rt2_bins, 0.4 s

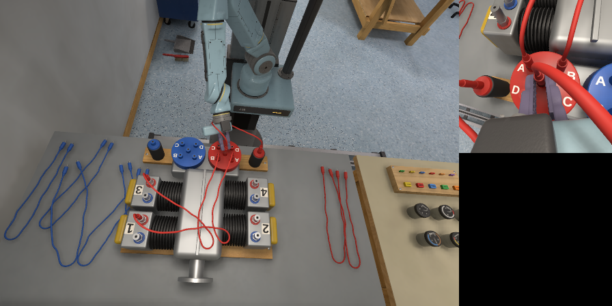R 501 -128 181, 76 27 -59, 34 -94 1, 13. Base. Camera 901 -174 883, -47 7 -88, -4 99 10

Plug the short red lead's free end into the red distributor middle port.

0 128 129 124 129 128 128 255 128 128 128
